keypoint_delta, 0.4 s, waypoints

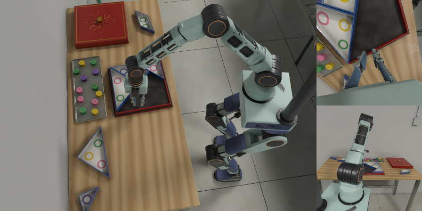R -104 1303 739, -1 100 0, 100 1 -6, 22. Base. Camera 1378, -1 88 48, 100 1 0

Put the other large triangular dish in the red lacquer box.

R505505489502500496502500504
